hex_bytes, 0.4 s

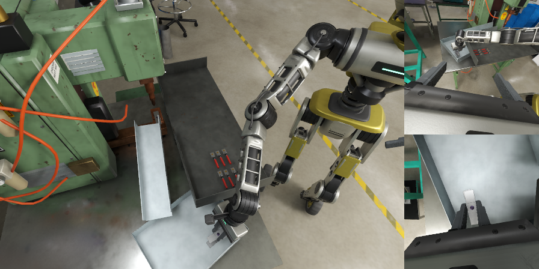R 52 794 181, -32 93 -18, -49 0 87, 21. L 481 464 263, -87 48 9, 14 6 99, 110. Camera 1570, 0 80 61, 100 0 0

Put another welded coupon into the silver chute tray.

7D38098E5800800800B64800800800800800800000
